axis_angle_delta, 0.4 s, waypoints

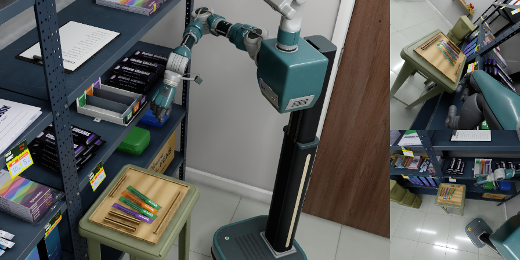R 438 -181 374, 9 -4 -100, 70 71 3, 16, tips 17 25 107, 17 69 108, 6 43 74, -10 40 66, -22 39 59. Base. Camera 971 1300 1536, -33 -72 -61, -92 38 5

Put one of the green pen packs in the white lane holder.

position: 8.4 12.4 -2.6; rotation: -0.68 -0.73 -0.07 1.2; thumb: 0.0 0.0 0.0; index: 0.0 0.0 0.0; middle: 0.0 0.0 0.0; ring: 0.0 0.0 0.0; little: 0.0 0.0 0.0
base: 0.0 0.0 0.0
